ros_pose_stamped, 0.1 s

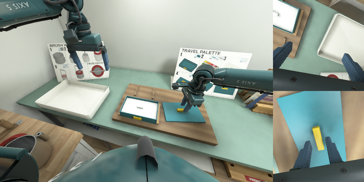R 433 -230 79, 1 -1 -100, 100 5 1, 31. L 454 219 288, 0 0 -100, 0 100 0, 110. Base. Camera 112 6 480, 73 6 -68, 8 -100 0
right_pose: {position: {x: 0.4326, y: -0.2305, z: 0.0787}, orientation: {x: 0.690, y: 0.724, z: -0.002, w: 0.007}}
right_gripper: {position: 0.0311}
left_pose: {position: {x: 0.4542, y: 0.2195, z: 0.2876}, orientation: {x: 0.000, y: 1.000, z: 0.000, w: 0.000}}
left_gripper: {position: 0.1100}
base: {forward: 0.0000, left: 0.0000, turn_left: 0.000}

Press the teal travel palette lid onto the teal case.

right_pose: {position: {x: 0.4326, y: -0.2305, z: 0.0577}, orientation: {x: 0.690, y: 0.724, z: -0.001, w: 0.007}}
left_pose: {position: {x: 0.4542, y: 0.2195, z: 0.2873}, orientation: {x: 0.000, y: 1.000, z: 0.000, w: 0.000}}
base: {forward: -0.0002, left: -0.0001, turn_left: 0.000}
